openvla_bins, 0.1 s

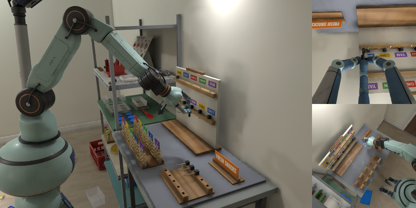R 152 21 1097, 71 50 50, -3 -68 73, 11, tips 0 -15 146, 13 9 147, 8 -5 130. Base. Camera 636, -4 -95 -31

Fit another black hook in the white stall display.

125 115 142 129 128 126 0 128 128 128 128 128 128 128 128 128 128 128 128
